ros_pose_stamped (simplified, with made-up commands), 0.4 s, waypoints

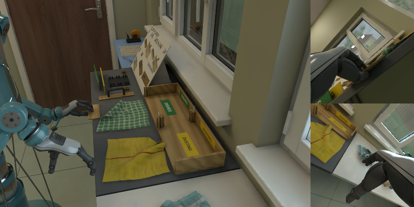R 425 -239 189, 0 0 -100, 100 0 0, 96, tips 15 -12 123, 21 106 124, 4 106 125. L 338 357 7, 87 18 -47, -46 -10 -88, 4, tips 15 -38 124, 21 -57 125, 4 -58 125. Base. Camera 664 -799 735, 1 86 -51, 100 -2 -2
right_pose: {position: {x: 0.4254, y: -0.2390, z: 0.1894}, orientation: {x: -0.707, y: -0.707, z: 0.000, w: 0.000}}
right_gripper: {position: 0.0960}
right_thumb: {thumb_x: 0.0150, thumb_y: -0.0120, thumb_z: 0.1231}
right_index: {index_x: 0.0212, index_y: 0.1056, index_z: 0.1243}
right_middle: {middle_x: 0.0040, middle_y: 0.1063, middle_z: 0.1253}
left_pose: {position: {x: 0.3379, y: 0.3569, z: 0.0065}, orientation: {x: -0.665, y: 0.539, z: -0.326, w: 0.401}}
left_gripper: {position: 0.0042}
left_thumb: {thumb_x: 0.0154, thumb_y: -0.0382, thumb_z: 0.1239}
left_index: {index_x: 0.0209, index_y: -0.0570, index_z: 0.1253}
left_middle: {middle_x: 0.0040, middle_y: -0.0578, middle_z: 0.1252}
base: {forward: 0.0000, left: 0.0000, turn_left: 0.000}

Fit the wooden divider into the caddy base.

right_pose: {position: {x: 0.4257, y: -0.2388, z: 0.1892}, orientation: {x: -0.707, y: -0.707, z: 0.000, w: 0.000}}
left_pose: {position: {x: 0.3383, y: 0.3564, z: 0.0170}, orientation: {x: -0.672, y: 0.546, z: -0.315, w: 0.389}}
left_gripper: {position: 0.0000}
left_thumb: {thumb_x: 0.0162, thumb_y: -0.0471, thumb_z: 0.1208}
left_index: {index_x: 0.0206, index_y: -0.0506, index_z: 0.1228}
left_middle: {middle_x: 0.0046, middle_y: -0.0538, middle_z: 0.1234}
base: {forward: 0.0002, left: 0.0000, turn_left: 0.000}
